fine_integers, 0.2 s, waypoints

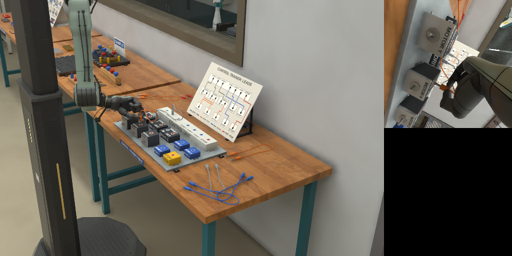R 356 59 111, 39 -88 -27, 91 41 -4, 1, tips 24 41 129, 24 68 131, 8 55 75, -13 52 67. Base. Camera -532 -1848 1078, 47 76 -44, 85 -52 1
35604,5876,11071,10189,16322,-8248,93,2399,4133,12882,2434,6811,13124,789,5461,7526,-1332,5160,6690,0,0,0

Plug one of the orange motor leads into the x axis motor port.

35603,5876,10363,10182,16363,-8249,0,2452,5133,12382,2634,5811,12574,789,5415,7564,-1334,5162,6682,0,0,0
